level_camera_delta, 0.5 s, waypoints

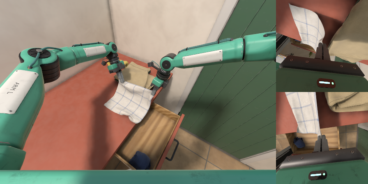R 92 495 433, -26 96 -8, 55 21 81, 2. L -108 508 557, 31 85 -43, 54 21 82, 2. Base. Head 0 48. Camera 1442, 0 75 66, 100 0 0

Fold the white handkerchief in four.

R494490490501500500498 L493491490501500499498 B500500500 E500500
